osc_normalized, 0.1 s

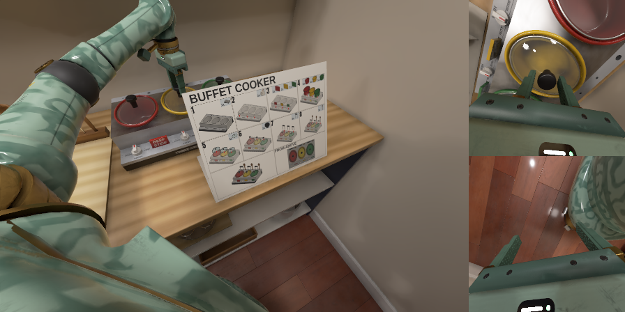R 83 -323 407, -26 0 -97, -1 100 0, 110. L 552 498 1004, -1 0 -100, 29 96 0, 44. Base. Head 30 50. Camera 157 39 1309, 56 32 -77, 50 -87 0

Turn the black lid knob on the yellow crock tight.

[0.000, 0.000, 0.000, 0.000, 0.000, 0.000, -1.00, -0.003, 0.000, 0.004, 0.003, -0.006, 0.329, 0.20, 0.000, 0.000, 0.000, 0.000, 0.000]
